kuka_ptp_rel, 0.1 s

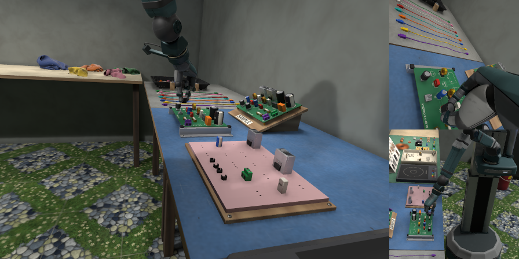R joints 48 52 96 -7 2, 487 -456 897, 3 0 -100, 64 -76 2, 7, tips 15 31 125, 15 61 126, 7 44 66. Torso joints 725. Base. Camera -245 -305 1044, 91 -25 -33, -23 -97 8

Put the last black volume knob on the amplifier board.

PTP_REL {A1 -0.71, A2 0.81, A3 -1.90, A4 1.22, A5 -0.11}
GRIP(0.0)
